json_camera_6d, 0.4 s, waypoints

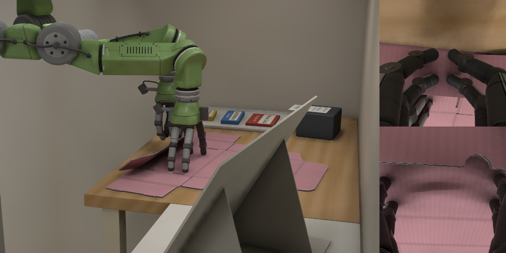R -4 79 1470, 1 97 25, 32 -24 92, 126, tips 18 -73 147, 18 72 148, -18 74 147, -18 -73 148. L -52 21 1581, 1 97 25, 32 -24 92, 10, tips 18 13 146, 18 -13 147, -18 -12 145, -18 13 146. Base. Camera 464, 0 -97 -25
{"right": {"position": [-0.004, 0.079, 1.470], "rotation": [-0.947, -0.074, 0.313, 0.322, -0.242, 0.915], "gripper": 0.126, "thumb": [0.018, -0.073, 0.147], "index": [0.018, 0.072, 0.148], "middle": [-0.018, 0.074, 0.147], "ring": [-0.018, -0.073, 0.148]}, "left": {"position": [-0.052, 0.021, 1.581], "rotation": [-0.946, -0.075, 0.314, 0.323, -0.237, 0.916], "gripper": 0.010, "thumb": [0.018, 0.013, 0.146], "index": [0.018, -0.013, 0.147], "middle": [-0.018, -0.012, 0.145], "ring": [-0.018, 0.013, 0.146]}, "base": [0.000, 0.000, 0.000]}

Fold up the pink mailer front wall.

{"right": {"position": [-0.007, 0.090, 1.472], "rotation": [-0.947, -0.082, 0.310, 0.321, -0.239, 0.917], "gripper": 0.115, "thumb": [0.018, -0.071, 0.148], "index": [0.018, 0.069, 0.149], "middle": [-0.018, 0.072, 0.147], "ring": [-0.018, -0.074, 0.148]}, "left": {"position": [-0.057, 0.017, 1.583], "rotation": [-0.948, -0.083, 0.308, 0.319, -0.241, 0.917], "gripper": 0.011, "thumb": [0.018, 0.014, 0.147], "index": [0.018, -0.014, 0.147], "middle": [-0.018, -0.016, 0.149], "ring": [-0.018, 0.014, 0.147]}, "base": [0.000, 0.000, 0.000]}
